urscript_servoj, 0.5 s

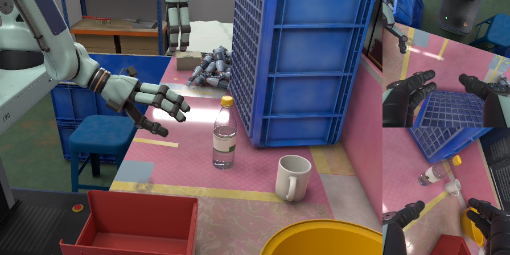R joints -8 32 -13 135 18 -54 26, 662 -239 191, 85 2 -52, 47 -47 75, 98, tips 0 -61 177, 15 59 178, -15 59 178. L joints -14 47 23 68 -64 98 -58, 643 3 323, -1 0 -100, -35 94 0, 52, tips 0 40 176, 15 -34 178, -15 -34 178. Torso joints 500. Camera 792 -991 613, -9 86 -50, 99 10 1
servoj([-0.1362, 0.5659, -0.2325, 2.3489, 0.3175, -0.9344, 0.4589]) # right
rq_move(92) # right
set_thumb([0.000, -0.061, 0.177]) # right
set_index([0.015, 0.059, 0.178]) # right
set_middle([-0.015, 0.059, 0.178]) # right
servoj([-0.2517, 0.8222, 0.4028, 1.1809, -1.1148, 1.7138, -1.0164]) # left
rq_move(169) # left
set_thumb([0.000, 0.040, 0.176]) # left
set_index([0.015, -0.034, 0.178]) # left
set_middle([-0.015, -0.034, 0.178]) # left
set_torso([0.500])

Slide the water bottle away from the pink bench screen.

servoj([0.0912, 0.8911, 0.0406, 2.3369, 0.5222, -1.6738, 1.1526]) # right
servoj([-0.3000, 0.9497, 0.4389, 1.0234, -1.1896, 1.7707, -1.7410]) # left
set_thumb([0.000, 0.038, 0.177]) # left
set_index([0.015, -0.036, 0.178]) # left
set_middle([-0.015, -0.036, 0.178]) # left
